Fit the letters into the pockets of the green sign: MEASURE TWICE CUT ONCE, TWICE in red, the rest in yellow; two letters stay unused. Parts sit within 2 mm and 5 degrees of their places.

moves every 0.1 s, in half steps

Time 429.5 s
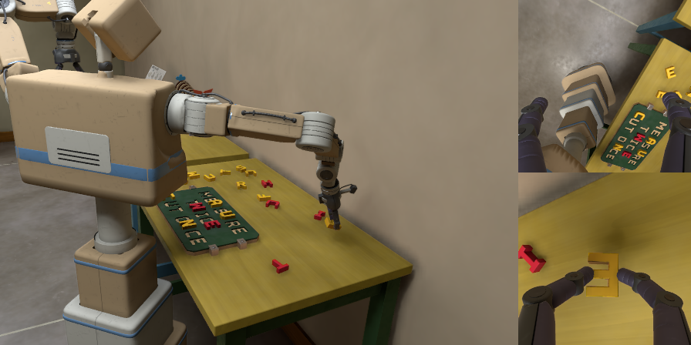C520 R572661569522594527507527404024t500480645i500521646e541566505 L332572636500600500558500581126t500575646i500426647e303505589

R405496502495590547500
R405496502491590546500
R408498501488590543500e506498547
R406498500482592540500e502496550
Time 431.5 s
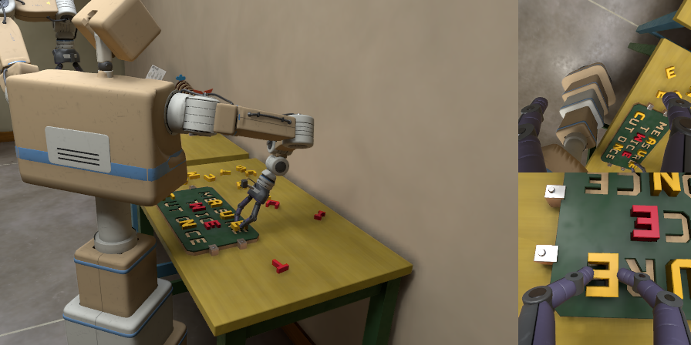C520 R495666570450582473454501589024t500480645i500521646e535576544 L332572636500600500558500581126t500575646i500426647e303504589

hold
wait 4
R501498498
hold
hold
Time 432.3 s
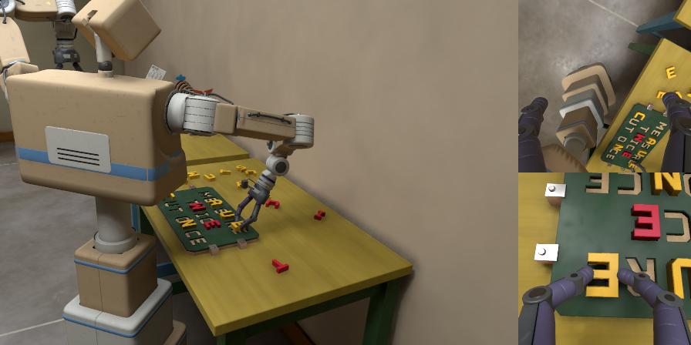C520 R495666569450583474453500589024t500480645i500521646e535576544 L332572636500600500558500581126t500575646i500426647e303504589

hold
R499498497
R500500494501502498500
R500504494
R500506496
R499508497
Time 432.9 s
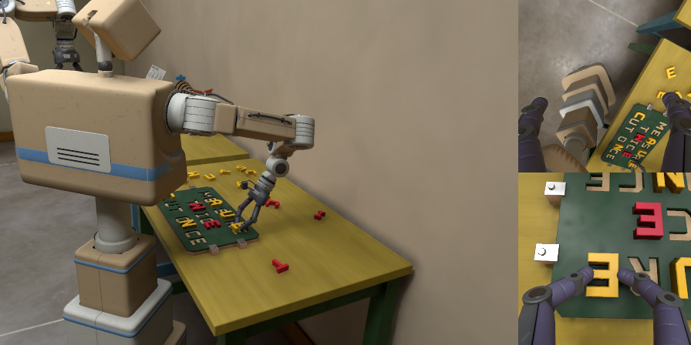C520 R495667569450583474454500589024t500480645i500521646e535577543 L332572636500600500558500581126t500575646i500426647e303504589

R499508497
R499506497
hold
hold
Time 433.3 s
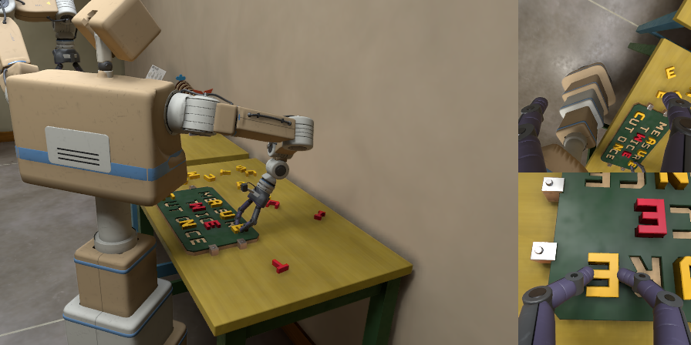C520 R495669569450583474454500589024t500480645i500521646e535578543 L332572636500600500558500581126t500575646i500426647e303504589

hold
Rt500506498i500490497
Rt500499500i500499500
Rt500498500i500502500
R498496499t500496500i500504500
R498490499t500496500i500504500
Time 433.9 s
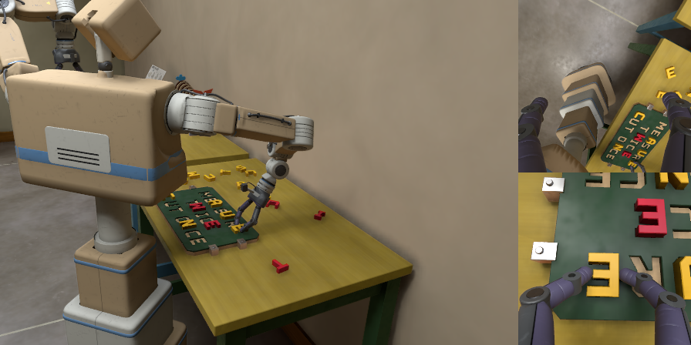C520 R495669569451583474454500589031t500477646i500524646e535578543 L332572636500600500558500581126t500575646i500426647e303504589

R498482499
R499472497t500497500
R499468497t500497500
R499470497
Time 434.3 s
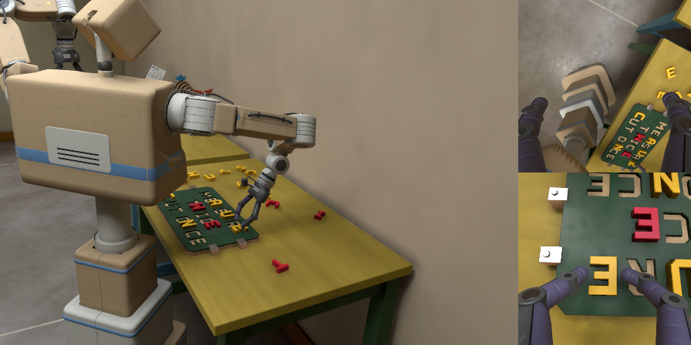C520 R495664569451583474454500589037t500473646i500526646e536576542 L332572636500600500558500581126t500575646i500426647e303504589

R498476499i500501500
R499486497
R499494497
hold
hold
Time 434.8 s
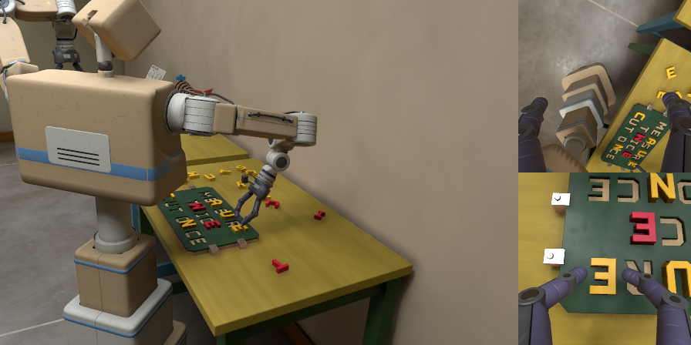C520 R495662569451583474454500589038t500472646i500527646e536574541 L332572636500600500558500581126t500575646i500426647e303504589

R504496489503500497500t500490500i500510500
R512496475507498494500
R529496447509496486500
R546496419515492478500
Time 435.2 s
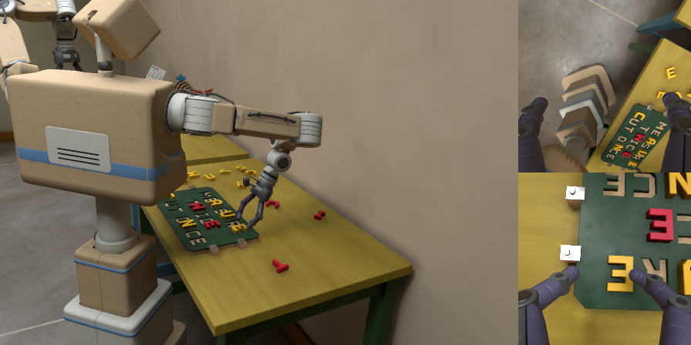C520 R500661561457588478453499588057t500463646i500536646e539573534 L332572636500600500558500581126t500575646i500426647e303504589

R557494400519490473500
R564494389520490469500
R564494389520490469500
R560496392518490468500
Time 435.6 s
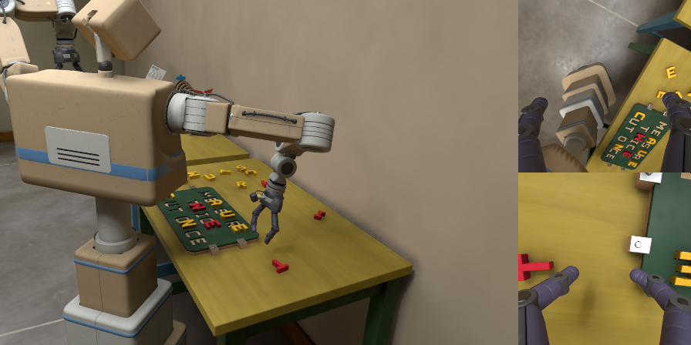C520 R514661540478597490446497584058t500463646i500537646e541566506 L332572636500600500558500581126t500575646i500426647e303504589

R560502392517490468500
R556510397516490470500e458470375
R543518422511492476500e461482410
R528524449508494484500
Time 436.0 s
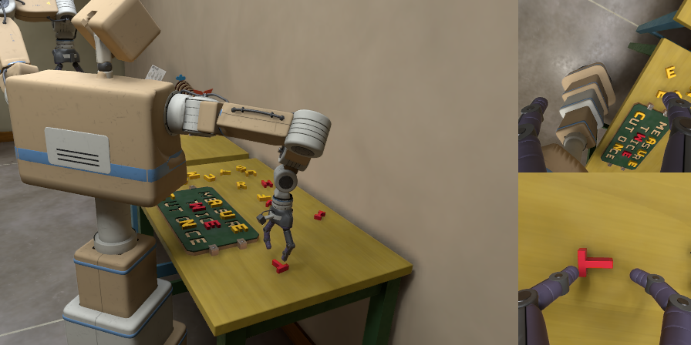C520 R525664521497600499440499580058t500462646i500537646e533560481 L332572636500600500558500582126t500575646i500426647e303505589

R514522475
R504516491501500496500
hold
R499500497
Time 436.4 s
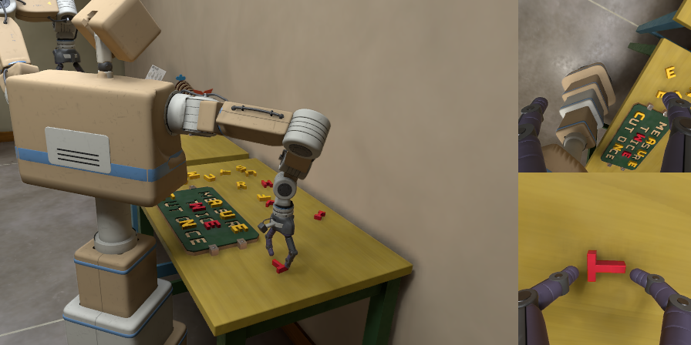C520 R526668519500600500439500580058t500462646i500537646e532560480 L332572636500600500558500581126t500575646i500426647e303505590

hold
hold
hold
hold
R497498501
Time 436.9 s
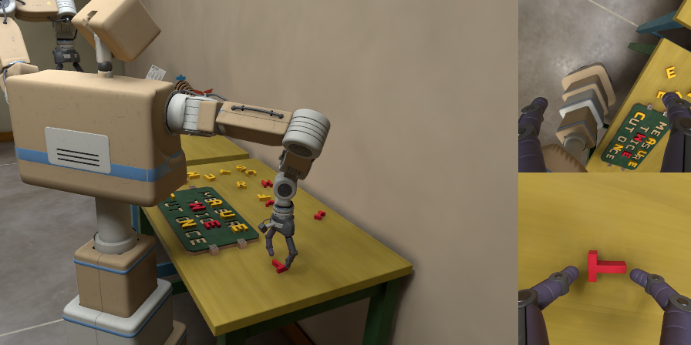C520 R526668519500600500440500580058t500462646i500537646e532560479 L332572636500600500558500581126t500575646i500426647e303505590

R497498503
hold
hold
hold
R498506499
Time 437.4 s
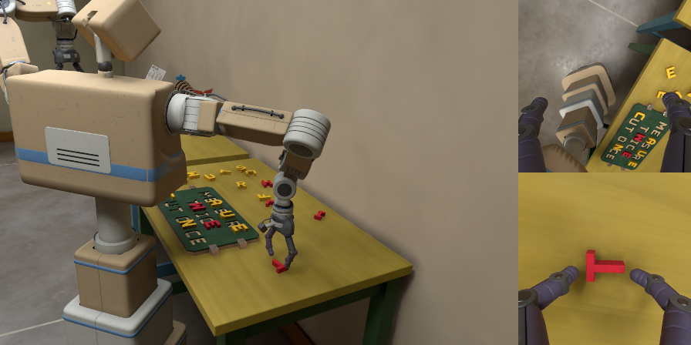C520 R526668520500600500440500580058t500462646i500537646e533560480 L332572636500600500558500581126t500575646i500426647e303505590

R497514501
R497516501498498499500
R498512499
R499506497500500500500
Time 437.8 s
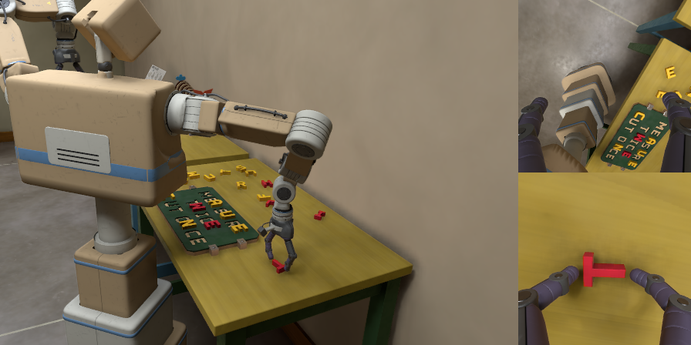C520 R526671520500600499439501579058t500462646i500537646e534562483 L332572636500600500558500581126t500575646i500426647e303505590

hold
hold
R498496499
Rt500505500i500495500
R497498501
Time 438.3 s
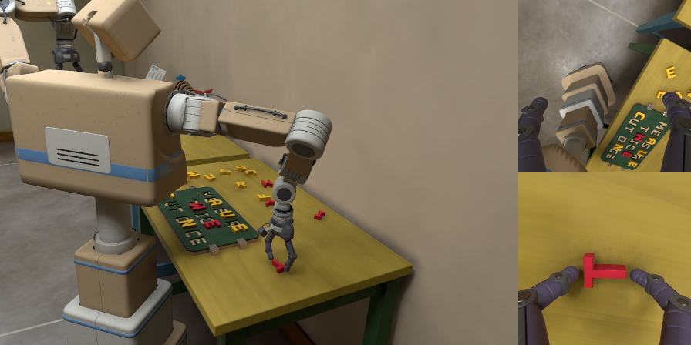C520 R526671520500600500439500579056t500463646i500536646e534561483 L332572636500600500558500581126t500575646i500426647e303505590

R498500499501500498500t500505500
R498500499t500504500i500495500
Rt500504500i500495500
Rt500500501i500500501
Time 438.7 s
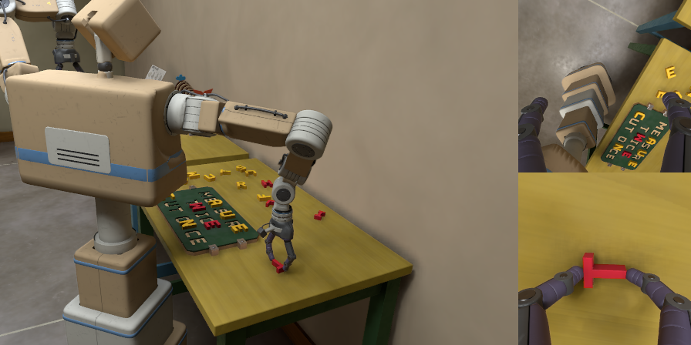C520 R526672520501600500439500579047t500468646i500532647e534562483 L332572636500600500558500581126t500575646i500426647e303505590

R498496499t500505499i500493499
R498486499t500510497i500485496
R498474499t500514496i500480494
R492460505500496500500
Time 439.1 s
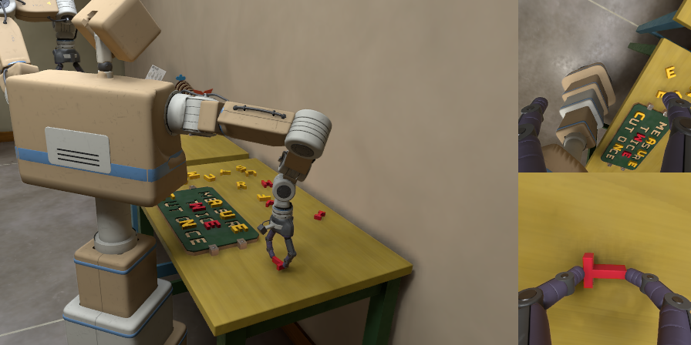C520 R526669521501600500439500579044t500470646i500530646e534561482 L332572636500600500558500581126t500575646i500426647e303505590

R482454519500492500500t500514497i500480495
R459458546500480500500
R437468576500468500500
R420482598500462500500
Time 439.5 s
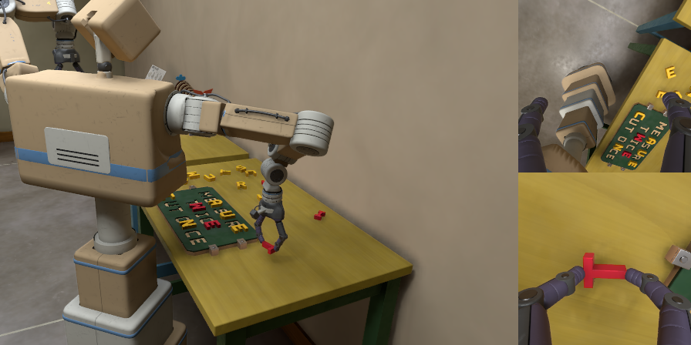C520 R517661532501600500426500568044t500470646i500530646e537562488 L332572636500600500558500581126t500575646i500426647e303505590

R409492611500456500500
R406496612500454500500e517542697
R403496613500454500500e487526709
R403496615500452500500e459500709
